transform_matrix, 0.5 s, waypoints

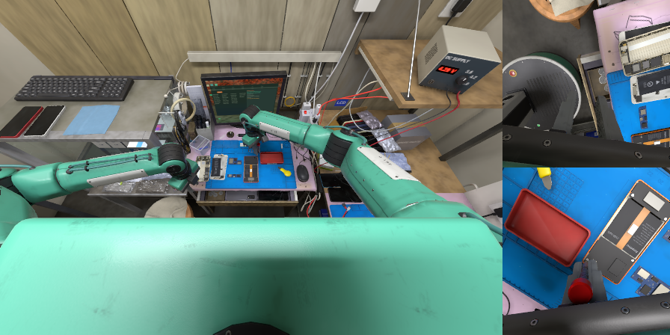R 616 -28 66, -15 -15 -98, -70 72 0, 6. L 394 239 134, 0 0 -100, 91 -42 0, 26. Base. Head 0 60. Camera 120 2 765, 50 0 -87, 0 -100 0
right matrix: -0.703 -0.695 -0.149 0.616 -0.679 0.719 -0.149 -0.028 0.210 -0.004 -0.978 0.066; gripper: 0.006
left matrix: 0.415 0.910 0.001 0.394 0.910 -0.415 0.003 0.239 0.003 0.000 -1.000 0.134; gripper: 0.026
base: 0.000 0.000 0.000
head: -0.001 1.049

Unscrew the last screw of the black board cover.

right matrix: 0.369 -0.923 0.114 0.610 -0.900 -0.385 -0.204 -0.028 0.233 -0.028 -0.972 0.060; gripper: 0.000
left matrix: 0.415 0.910 0.000 0.394 0.910 -0.415 0.002 0.239 0.002 -0.001 -1.000 0.134
